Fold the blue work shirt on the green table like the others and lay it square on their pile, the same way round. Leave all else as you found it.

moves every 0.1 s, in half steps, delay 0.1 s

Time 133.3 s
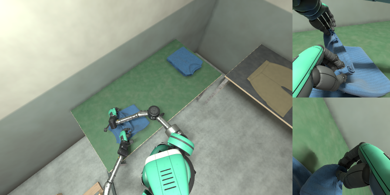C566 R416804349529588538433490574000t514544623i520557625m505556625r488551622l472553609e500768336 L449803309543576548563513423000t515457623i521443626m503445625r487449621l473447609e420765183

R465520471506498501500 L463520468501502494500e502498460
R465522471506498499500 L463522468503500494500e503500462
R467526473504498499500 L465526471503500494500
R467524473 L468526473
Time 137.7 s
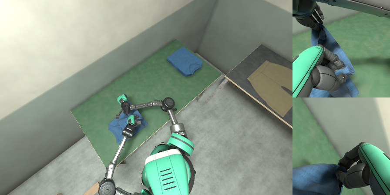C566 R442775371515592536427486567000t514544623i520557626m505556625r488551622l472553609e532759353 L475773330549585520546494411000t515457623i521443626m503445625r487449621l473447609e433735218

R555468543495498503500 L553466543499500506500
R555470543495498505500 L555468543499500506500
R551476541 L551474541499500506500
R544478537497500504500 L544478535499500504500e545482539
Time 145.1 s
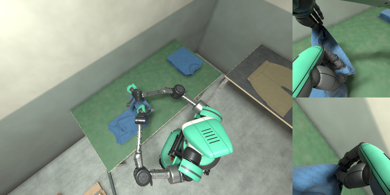C566 R459766385511594532427486567000t514544623i520557626m505556625r488551622l472553609e550749374 L492764344544588518546495411000t515457623i521443626m503445625r487449621l473447609e481741231

R490498490 L492498490 B498493500
R491498492 L491498492 B498494500
R491498492 L491500492 B498495500
R493500493 L491500492 B498496500
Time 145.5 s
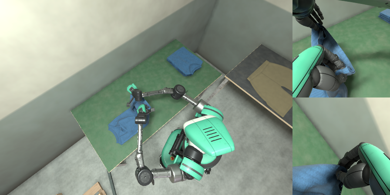C566 R459766385511594532427486567000t514544623i520557626m505556625r488551622l472553609e551748373 L492764344544588517546495411000t515457623i521443626m503445625r487449621l473447609e484742231

R495498495 L495498493 B499496500
R496498497 L497498495 B499497500
R496500497 L498500500 B499498500
L498500498
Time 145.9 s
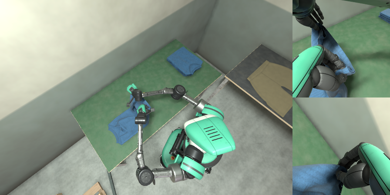C566 R459766385511594532427486567000t514544623i520557626m505556625r488551622l472553609e551748373 L492764344544588517546495411000t515457623i521443626m503445625r487449621l473447609e485743231

hold
hold
hold
hold
hold
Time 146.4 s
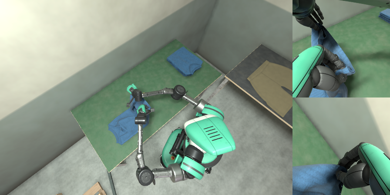C566 R459766385511594532427486567000t514544623i520557626m505556625r488551622l472553609e551748373 L492764344544588517546495411000t515457623i521443626m503445625r487449621l473447609e485743231

hold
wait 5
R509502506 L509502506
R520504514498500500500 L519504516500498502500
R532508527496502501500 L532508527499496504500
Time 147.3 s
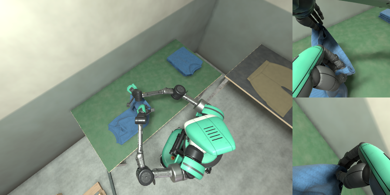C566 R460766385511594532427486567000t514544623i520557626m505556625r488551622l472553609e552749375 L493764345544588518546495411000t515457623i521443626m503445625r487449621l473447609e485742232

R540512534496502501500 L541512532497494506500
R549518542494502501500 L549520540497494507500
R554524545492504500500 L556522548498492508500e508476544
R558528548492504500500 L558526548498492508500e511474549
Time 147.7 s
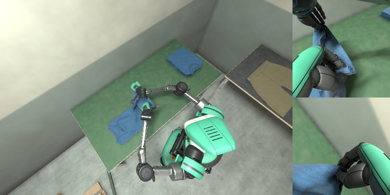C566 R469770393511595528428488569000t514544623i520557626m505556625r488551622l472553609e561753386 L502768352539590518550495414000t515457623i521443626m503445625r487449621l473447609e486739240

R558528548494504501500 L558528546498492508500e514476556
R554534545494504499500 L557534544497492507500e514484556
R551532542494504499500 L555532543498494508500e518482556
R551538542494504501500e555520533 L553536543498494508500e521484557
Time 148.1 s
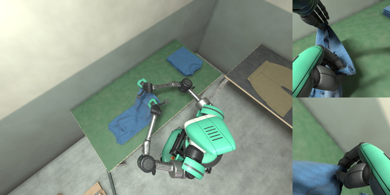C566 R481777403511597523430491571000t514544623i520557626m505556625r488551622l472553609e573759396 L514775362533593518555496417000t515457623i521443626m503445625r487449621l473447609e489734252

R551538542494506501500e557518530 L553538541498494508500e523486560
R551544542494506501500e556520525 L553542541499494506500e525492562
R549550540494504501500 L550548538497494506500
R547552540496504501500 L548552538497494507500
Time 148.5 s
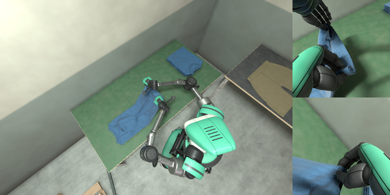C566 R492786412511598518433494574000t514544623i520557626m505556625r488551622l472553609e586764402 L525784372527595518559498419000t515457623i521443626m503445625r487449621l473447609e494732266

R544554537496506499500 L546552537498494508500
R539548532496506499500 L541548532499494506500
R532540527496504499500 L534540523499496506500
R523530519 L523530517
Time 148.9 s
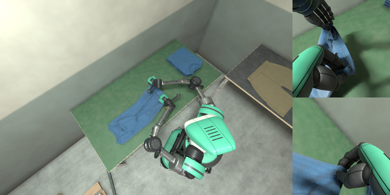C566 R501797419511598515436496577000t514544623i520557625m505556625r488551622l472553609e595768404 L534795379522596516562499422000t515457623i521443626m503445625r487449621l473447609e500735278

R516520511498502502500 L516520511500498502500
R507510505 L509510506
hold
hold
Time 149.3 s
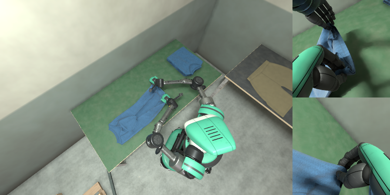C566 R504801422511599513437497577000t514544623i520557625m505556625r488551622l472553609e598769405 L537799381520597516563500423000t515457623i521443626m503445625r487449621l473447609e502736281

hold
hold
hold
R493500495 L493502493
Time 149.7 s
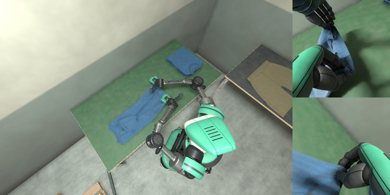C566 R504801422511598513437497577000t514544623i520557625m505556625r488551622l472553609e598769405 L537799381520597516563500423000t515457623i521443626m503445625r487449621l473447609e502736281

R484502487502500498500 L485504485502500498500
R474506477 L474506477503500496500
R465506471503498496500 L465506471503500496500
R456508463505498497500 L454508465505500495500
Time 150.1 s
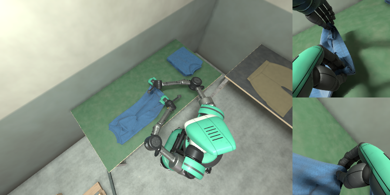C566 R498802418512598515436497577000t514544623i520557625m505556625r488551622l472553609e592770403 L532801377522596518563500423000t515457623i521443626m503445625r487449621l473447609e497737275

R451510458505498497500e446498483 L449510458505500495500
R448510455505498497500 L446512453503500494500
R448508455507498497500 L448512455503500493500
R453510460505498497500 L455510461503500494500
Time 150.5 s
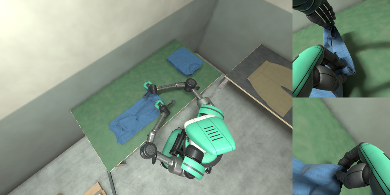C566 R487804408515597519435495576000t514544623i520557625m505556625r488551622l472553609e580770399 L521803368526594522564500423000t515457623i521443626m503445625r487449621l473447609e489740261

R461508468504498499500 L463508468503500496500e483504452
R472504476 L472506476503500496500
R483502484502498500500 L481504484
R491500492 L489502492500500498500
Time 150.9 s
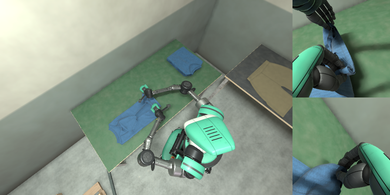C566 R481806403515597521434494575000t514544623i520557625m505556625r488551622l472553609e573771395 L514804363529593524563500423000t515457623i521443626m503445625r487449621l473447609e486742253

R498502498500500500500
hold
hold
R500498500
hold
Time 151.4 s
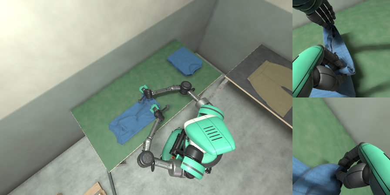C566 R480806403516597521434494575000t514544623i520557625m505556625r488551622l472553609e572771395 L514805362529593524563500423000t515457623i521443626m503445625r487449621l473447609e486742253

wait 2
B501504500
B505512500
R499500496500500498500 B509523500
B513534500
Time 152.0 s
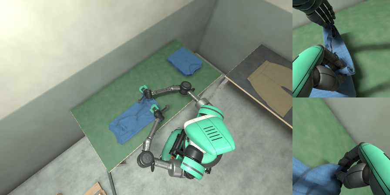C566 R477806400515597520434495575000t514544623i520557625m505556625r488551622l472553609e568771391 L510804360529593523563500423000t515457623i521443626m503445625r487449621l473447609e482742250

B517544500
R495498495 B520551500
B521556500
L500498498 B522560500
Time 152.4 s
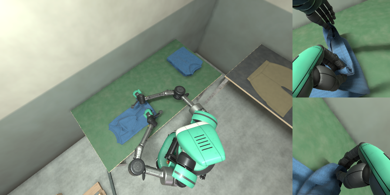C566 R461806387516596521434495575000t514544623i520557625m505556625r488551622l472553609e550771377 L494805347529593524564500423000t515457623i521443626m503445625r487449621l473447609e464742235

B523561500
B523559500
B521556500
B519551500
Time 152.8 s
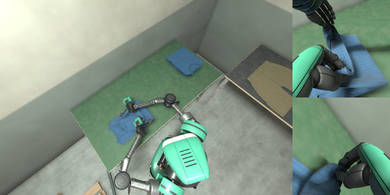C566 R439806369516596521434495575000t514544623i520557625m505556625r488551622l472553609e529771359 L472804329529593524564500423000t515457623i521443626m503445625r487449621l473447609e443742218

B516543500
B513533500
B509522500
B504511500
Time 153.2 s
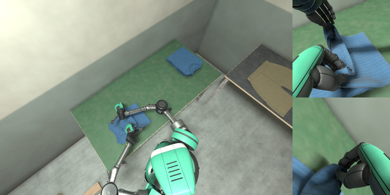C566 R425806358517596521434495575000t514543623i520557625m505556625r488551622l472553609e516771350 L458804317530592524563500423000t515457623i521443626m503445625r487449621l473447609e430742208

hold
L507498503500500502500
hold
hold
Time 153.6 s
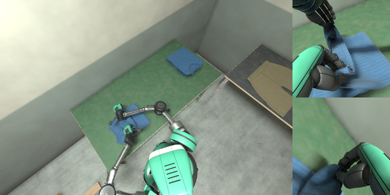C566 R425806357516596521434495575000t514543623i520557625m505556625r488551622l472553609e516771349 L458804317529593524563500423000t515457623i521443626m503445625r487449621l473447609e430742207

hold
hold
hold
R498500498502500498500 L498502498503500496500
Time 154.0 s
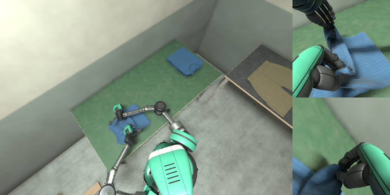C566 R424806357516596521434495575000t514543623i520557625m505556625r488551622l472553609e516771349 L457804317529593524564500423000t515457623i521443626m503445625r487449621l473447609e430742207

R493506495507500497500 L493506493505500493500
R488512489509500496500 L488512489508500491500
R484516487511498494500 L484516487511500488500
R483522484514498491500 L481524482513500484500
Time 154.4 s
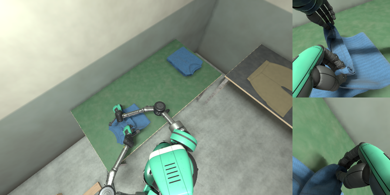C566 R422808356519595526434493574000t514543623i520557625m505556625r488551622l472553609e512771347 L456806315534590528564500423000t515457623i521443626m503445625r487449621l473447609e428746202

R479528484516500489500 L478532479514500482500
R477532481516500489500 L478536479514500482500
R477534481514498489500 L479538482514500482500
R479538484514498489500 L479542482514500482500
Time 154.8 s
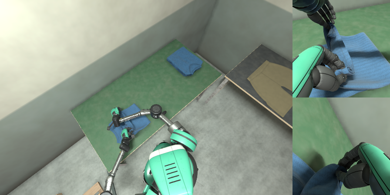C566 R418814353526589536432490573000t514543623i520557625m505556625r488551622l472553609e504773340 L452813312545581537564500423000t515457623i521443626m503445625r487449621l473447609e426756193

R480542486515500487500 L481544482513500484500e498536469
R484540487512500488500 L485540485511500488500
R486534489510500492500 L488534489508500489500
R491526492507500493500 L491528492507500493500
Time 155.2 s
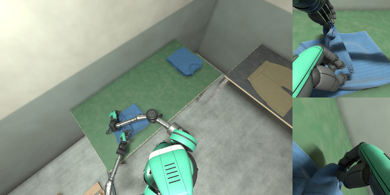C566 R414823350534583545431490572000t514543623i520557625m505556625r488551622l472553609e497776331 L448821309553573543563500423000t515457623i521443626m503445625r487449621l473447609e425763188

R495518495505498495500 L493520493505500495500
R496510497 L497510495
hold
hold
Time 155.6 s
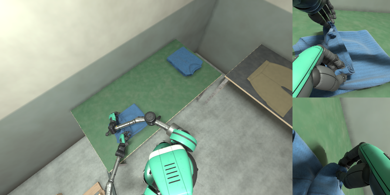C566 R413826349536580547430490571000t514543623i520557625m505556625r488551622l472553609e496777329 L447825308556569546563500423000t515457623i521443626m503445625r487449621l473447609e426765187

hold
hold
R495500495500502498500 L494500497503500496500
R489500492502502498500 L487502495505500495500
R486500489502500498500 L483502493505500493500
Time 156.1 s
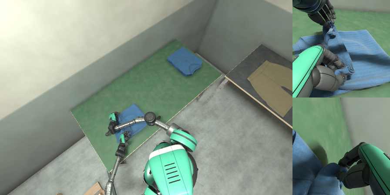C566 R412826348537580547431490571000t514543623i520557625m505556625r488551622l472553609e494777326 L446825308557568546563500423000t515457623i521443626m503445625r487449621l473447609e426765187

R488500489503500496500t504519491 L485500493505500493500
R493500495t503513494i500489496m500496498r500501500l500501500 L491500496t502487494i499511496m501504498r500499500l500499500
R496498497t502501499i501496498m500500499r499505500l500505500 L496498497t501499499i499504498m501500499r500495501l499495500
R498498500t501490502i501503500m499505501r500511500l500507500 L500498498t500510502i500497500m500494501r500491500l499489500
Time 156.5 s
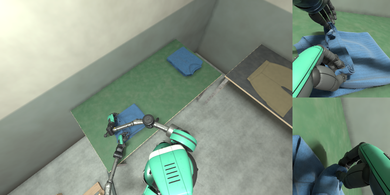C566 R410827347539579548431490571000t514543623i520557625m504556625r488552622l472554609e492777323 L443825307559564549564500423000t515457623i521443626m504445625r487449621l473447609e426762187

R498498500t501492502i501502500m500503501r500507500l500506500 L500498498t500508502i500498500m500496501r500493500l500494500
R498498498t500486502i500508501m500508501r500509500l500507500 L498498498t500514501i500492500m500492500r500491500l500492500
R496498497t500495501i500503500m500502500r500502500l500504500 L498498498t500505500i500498500m500498500r500497500l500498500
Rt500493500i500506500m500506500r500506500l500508500 L498498498t500507500i500494500m500494500r500493500l500493500
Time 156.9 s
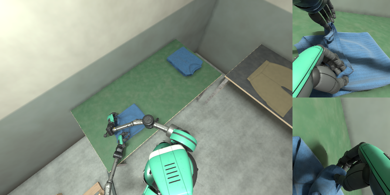C566 R410826347538579548431490571017t515531625i521562626m504562626r488563622l472562609e491777322 L443825306559565548564500423016t515469624i521438625m504438625r487438622l472436610e426761187

R498498500t500500499i500501500m500501500r500501500l500503500 Lt500502500i500498500m500497500r500497500l500496500
Rt500495500i500506500m500506500r500506500l500507500 L500498498t500507500i500492500m500492500r500492500l500492500
R498496498500500502500t500499500i500501500m500501500r500502500l500502500 L499498496t500502500i500498500m500498500r500498500l500498500
R491488492497500506500t500493500i500506500m500506500r500507500l500506500 L492488490498500508500t500506500i500494500m500494500r500494500l500494500
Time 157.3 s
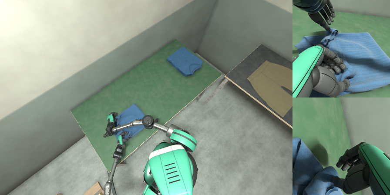C566 R409826346538579548431490571025t515527624i521567626m504567626r488567622l472569609e491777322 L443825306559565548564500423027t515474624i521432625m504432625r487431621l472429610e426760186

R484478487496500511500t500498500i500501500m500501500r500501500l500501500 L484478487497500516500t500502500i500498500m500498500r500498500l501498500
R483474484493500515500t500494500i500506500m500506500r500506500l500506500 L481474484494500519500t500507500i500492500m500493500r500493500l501493500
R483476484493500515500t500499500i500502500m500502500r500501500l500502500e500484502 L483474482494500519500t500502500i500498500m500498500r500498500l500498500
R483476484493500515500t500494500i500507500m500507500r500506500l500507500 L483474484494500519500t500507500i500494500m500494500r500493500l500493499
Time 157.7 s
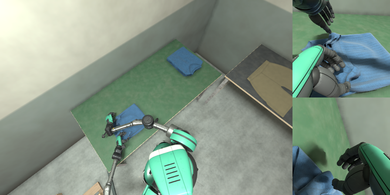C566 R406822344531584545432487572034t515522624i521571626m504571626r487572622l472574609e491774322 L439821303551572546563505423038t515479624i521426625m504426625r487426622l473424610e426757182

R483474484493498515500t500498500i500501500m500501500r500501500l500501500 L484474487494500519500t500502500i500498500m500498500r500498500l500498499
R493476493493498517500t500494500i500506500m500506500r500506500l500506500 L495476493492498521500t500507500i500494500m500494500r500494500l500494500
R504476503492498519500t500498500i500501500m500501500r500501499l500501500 L504474503493496525500t500502500i500498500m500498500r500498500l500499500
R511476508490498520500t500494500i500506500m500506500r500506499l500506500 L509474508493498527500t500506500i500495500m500495500r500495500l500496500
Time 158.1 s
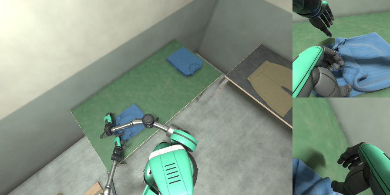C566 R403817341520589541433482572044t515518625i521576626m504577626r487577622l472579610e494773327 L436816300539581543563511423048t515485624i521421625m504421625r487421622l472418609e427755180

R511476508490498520500t500498500i500501500m500501500r500501500l500501500 L511474508493498525500t500502500i500498500m500498500r500498500l500498500
R511476506492498521500t500494500i500506500m500506500r500506500l501505500 L511472508493496525500t500505500i500495500m500496500r500496500l500497500
R509478504492496519500t500495500i500505500m500505500r500505500l501505500 L509476508493496523500i500497500m500497500l500497500e500478522
R506486503496498511500r500505500 L505484505497498516500
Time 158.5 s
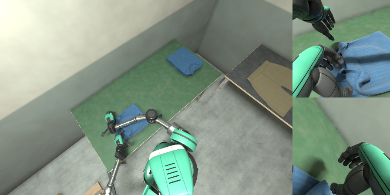C566 R404812342505594535435477572054t515513625i521581626m504581626r487581622l472584610e501774336 L437810302521589540562519424057t515489624i521417625m504417625r487417622l472415609e427752183

R502494502497500504500 L502494500499498506500
hold
hold
hold
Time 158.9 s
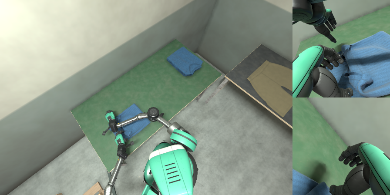C566 R404811343502594533435476572059t515510625i521584626m504584626r487585622l473587610e501774337 L438809302516591539562521425060t515491624i521416625m504416625r487416622l472413609e427751183

hold
L502502500
L502502500
hold
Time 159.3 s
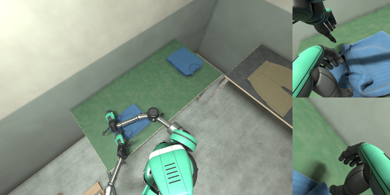C566 R405811343502594533435476572059t515510625i521584626m504584626r487585622l473587610e501774336 L438810302517591539562521425060t515491624i521416625m504416625r487416622l472413609e427752183

hold
R502500502500496502500t500497500i500502500m500502500r500502500l500502500 L501500504500498502500t500502500i500498500m500498500r500497500l500498500
R503500507499494504500 L502500511502496502500
R506502513499490506500t500494500i500506500m500506500r500505500l500504499 L503500517501494504500t500505500i500494500m500494500r500494500l501498500
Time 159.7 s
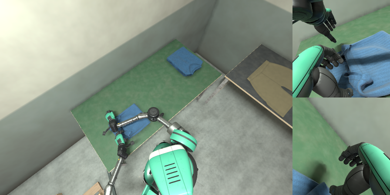C566 R405811343500594533434475571063t515508625i521585626m504585626r487586622l473589609e503774338 L438810303515591539563522425062t515492624i521415625m504414625r487414622l472411609e426752185

R507502516498486508500t500498500i500503500m500503500r500502500l500502499 L504500523501492506500t500502500i500498500m500498500r500498500l500498500
R509502518496482511500t500493500i500507500m500507500r500507500l500506498 L505500527502488511500t500506500i500494500m500494500r500494500l500494498
R508502520495478513500t500497500i500503500m500503500r500504500l500503499e548502538 L506500532502486511500t500503500i500498500m500498500r500498500l500497499
R510502522496476511500t501492500i500508500m500508500r500508500l500506497 L508500532502486511500t500507500i500493500m500493500r500493500l500494497
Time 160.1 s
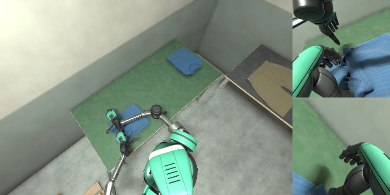C566 R406811347489595530427471562075t514502625i521592626m504592626r487593622l473594607e511775345 L438810309506591541567526431073t515497624i521409626m504409625r487408622l472407608e426754192

R510502520496476511500t501496500i500504500m500504500r500503500l500503499 L508500530502486511500t500503500i500498500m500498500r500498500l500498499
R512506521496476511500t500492500i500507500m500508500r500507500l499506497 L507502528502486511500t501507500i500493500m500493500r500493500l500494497
R510504520494478511500t500496500i500503500m500504500r500504500l499505498 L507502528500486510500t501503500i500497500m500497500r500497500l499496498e506502552
R513504519494478511500t500493498i500507498m500508499r500508500l499507497 L509504526500486510500t500507500i500494500m500492500r500493500l499493497e508498553
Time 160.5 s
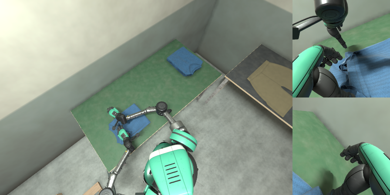C566 R407812351476594524420467549092t515493625i522600626m504600626r487600622l472600605e522777351 L439810315495591542572532439087t515504624i521402626m504403626r487402622l473405607e427756203

R513504517494476511500t500496499i500504499m500504499r500505500l500504498 L511502525500486510500t500503500i500498500m500497500r500497500
R515504517494476511500t500495499i500505499m500505500r500505500l500503498 L514502521500488510500t500507499i500494499m500493500r500493500l500493496
R515506515492474511500 L513504519500488510500l500495497
R515506515492472511500m500502500 L515506517500486510500i500496499
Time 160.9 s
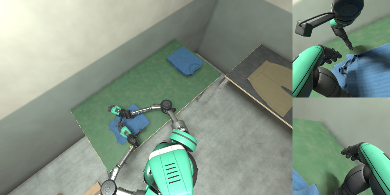C566 R410814354465593514414463536096t515488623i522605625m504606626r487607622l472602603e532778355 L441811320484590541575538446096t515511623i521396625m504395626r487394622l473399604e429757213

R517506516492470511500 L517504518498484510500l499496498
R519508516492470511500 L519506520498484510500
R521508518490468508500 L519508520498486510500
R517506518490470508500 L517510518498488508500e523504547
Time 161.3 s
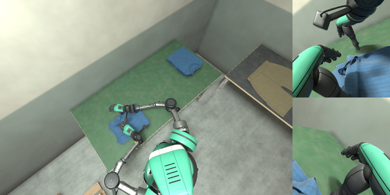C566 R414815357457590499411458518096t515488623i521604625m504607625r487607622l472602604e540776358 L445813324474589537578542454096t515512623i521394624m504394626r487393622l472396602e433759224

R515504515492474509500 L513508515498488508500
R512508512493478507500 L512510512498488508500
R512510512493480505500 L512514511499490506500
R509514508495484505500 L509518508499492504500
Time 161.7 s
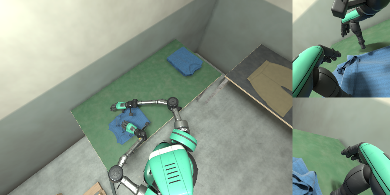C566 R416817360454588487411454505096t515488623i521604625m504607625r487607622l472602604e543776359 L447815327466588534579546460096t515512623i521394624m504394626r487393622l472396602e438760233

R504518503497490504500 L504520503
R500524500 L500526498
R497532495498498500500 L497532495500500502500
R495532495 L497530495
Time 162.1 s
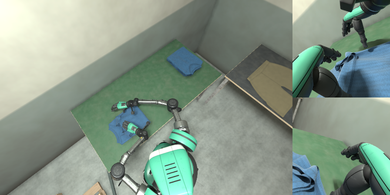C566 R417822360453587483412453502096t515488623i521604625m504607625r487607622l472602604e542781357 L447821327464587533580547462096t515512623i521394624m504394626r487393622l472396602e439764234

R497526495 L496524497500500500500e502506502
R498514498 L498514498
hold
hold
